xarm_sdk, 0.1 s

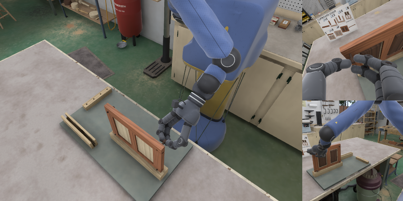R 828 169 247, 79 -10 -60, -38 -85 -36, 1, tips 0 -14 159, 15 11 161, -15 7 159. Base. Camera 1107 356 890, -48 -42 -77, -63 77 -3
arm.set_servo_cartesian([827.6, 169.3, 246.9, -148.8, -45.7, -47.6])
arm.set_gripper_position(5)
arm.move_thumb(0.0, -14.4, 158.6)
arm.move_index(15.2, 11.5, 160.6)
arm.move_middle(-15.2, 6.5, 158.8)
base.move(0.0, 0.0, 0.0)

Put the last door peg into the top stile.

arm.set_servo_cartesian([830.9, 169.1, 246.8, -148.8, -45.7, -47.6])
arm.set_gripper_position(0)
arm.move_thumb(0.0, -11.9, 157.2)
arm.move_index(15.2, 6.6, 158.4)
arm.move_middle(-15.2, 6.2, 158.8)
base.move(0.0, -0.1, 0.0)
